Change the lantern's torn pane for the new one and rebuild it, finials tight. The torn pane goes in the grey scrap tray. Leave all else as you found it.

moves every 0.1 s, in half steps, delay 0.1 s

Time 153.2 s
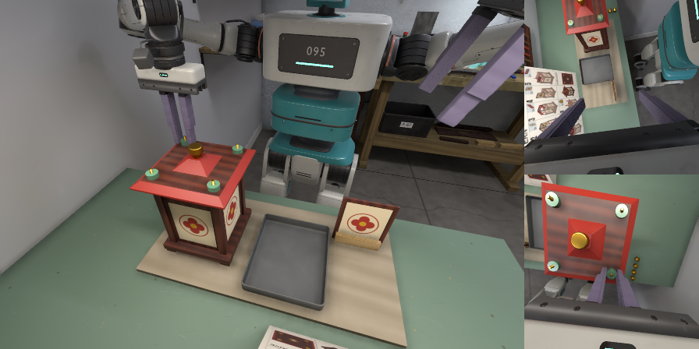C538 R451576381500600500403500525023e413519445 L566538350470595509528500596128e644511374

R500470500
R496456500
R484456505
R456490513
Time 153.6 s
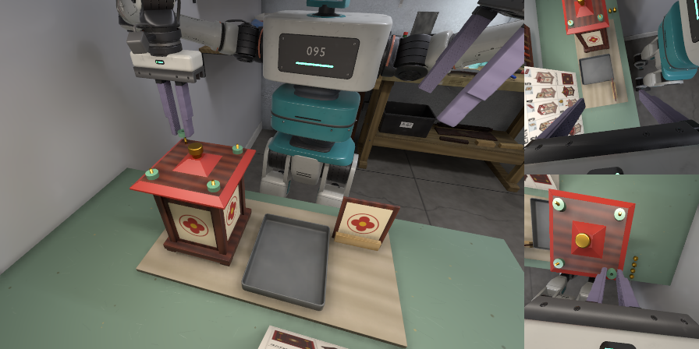C538 R449568381500600500403500525023e413517445 L566538350470595509528500596128e644511374

R427532518
R413568522
R413588522
R424600521e482542551
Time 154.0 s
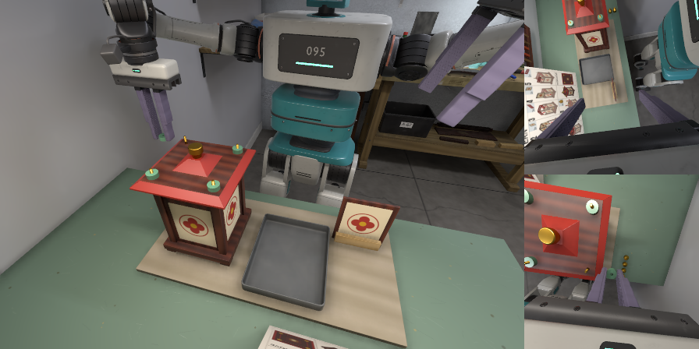C538 R432580386501600500403500525023e408525456 L566538350470595509528500596128e644511374

R431608518e486538543
R434610519e491534538
R434610519
R435610516
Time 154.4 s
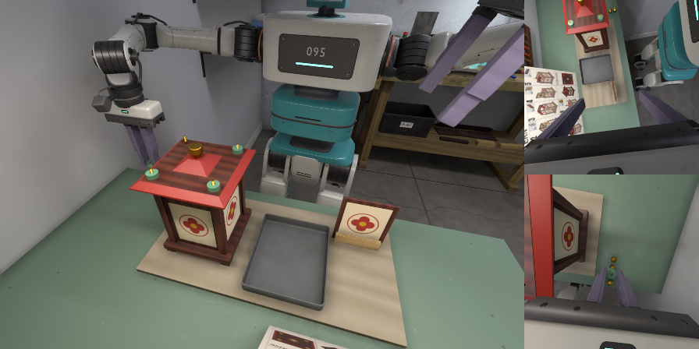C538 R417604390500600500403500525023e406533464 L566538350470595509528500596128e644511374

R438610517
R442608516
R449600512
R467580508
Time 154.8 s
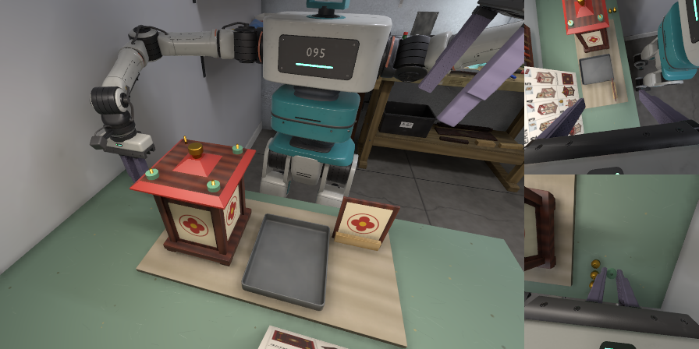C538 R405628393500600500403500525023e406540465 L566538350470595509528500596128e644511374

R486558504
R497536499
R500522500500500500515
R500510500
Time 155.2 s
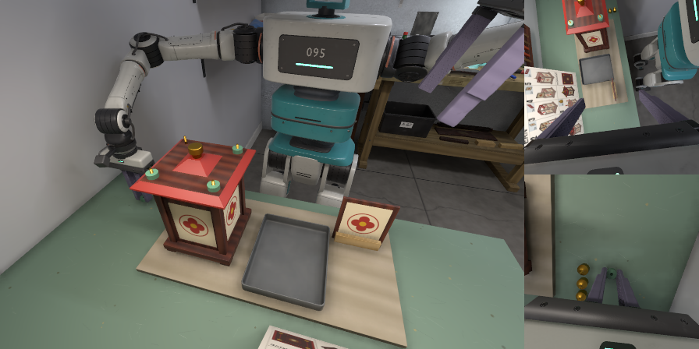C538 R403637394500600500403500525023e406543464 L566538350470595509528500596128e644511374

hold
hold
hold
hold
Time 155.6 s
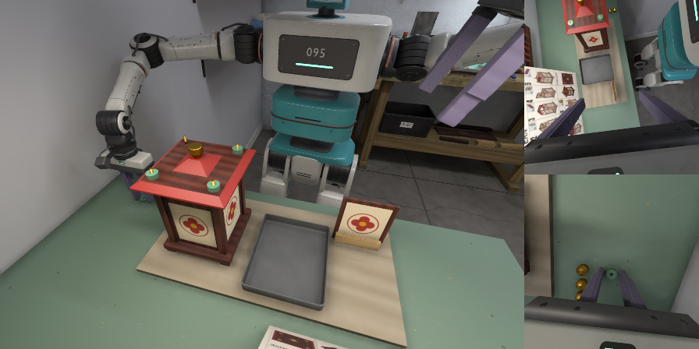C538 R403637394500600500403500525038e406543463 L566538350470595509528500596128e644511374

hold
hold
R502486499
R502468499500500500503
R506448494
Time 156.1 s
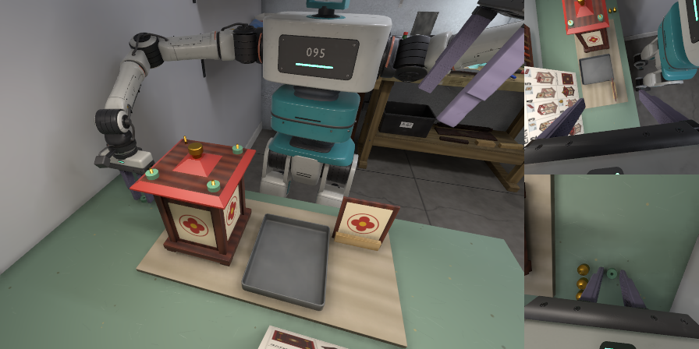C538 R403635393500600500403500525038e406543464 L566538350470595509528500596128e644511374

R512434486e498476501
R525420471e502470485
R537408457500500500503
R546400449
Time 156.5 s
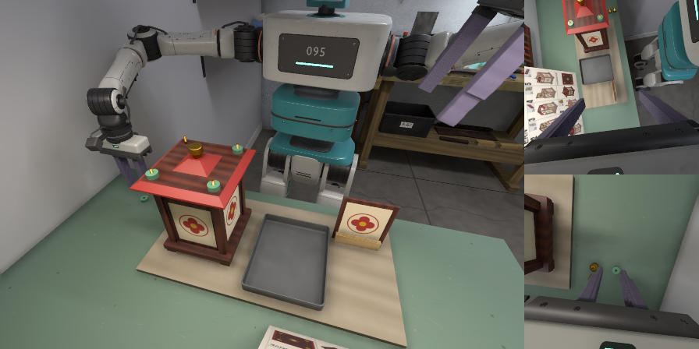C538 R408617387500600500403500525041e406537462 L566538350470595509528500596128e644511374

R549394445
R547390443
R550390444
R550392444e527448437
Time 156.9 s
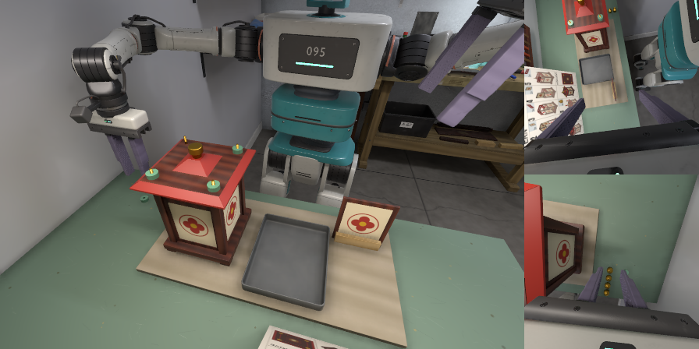C538 R419593375500600500403500525041e409529450 L566538350470595509528500596128e644511374

R550394444
R555402436
R563416429
R567440425
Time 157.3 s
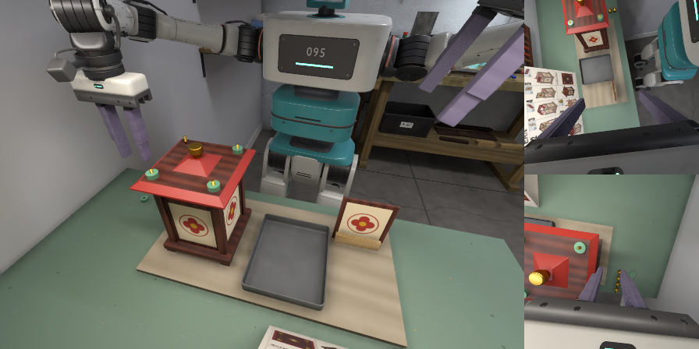C538 R431572362500600500403500525041e418518434 L566538350470595509528500596128e644511374

R565462426
R547480446
R527492467
R512498486
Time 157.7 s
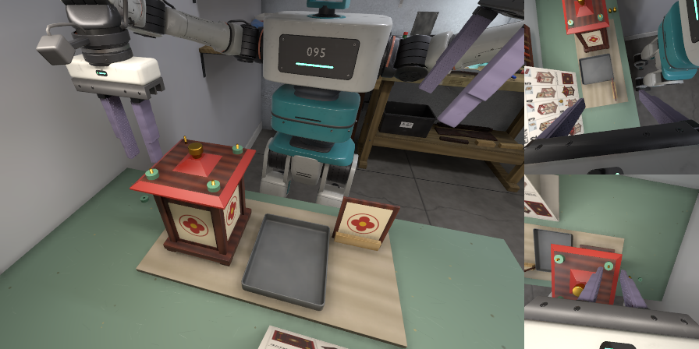C538 R442566350500600501403500525041e429515422 L566538350470595509528500596128e644511374

R505498492
hold
hold
hold
R500500500
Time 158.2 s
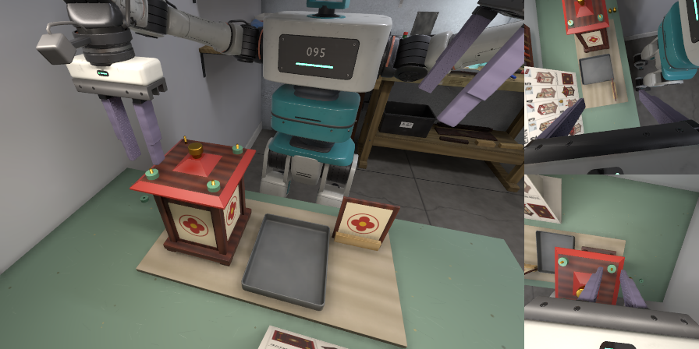C538 R442566349500600500403500525041e429515421 L566538350470595509528500596128e644511374

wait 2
R500510500500500500492
R498522501
R498534501
R500540500
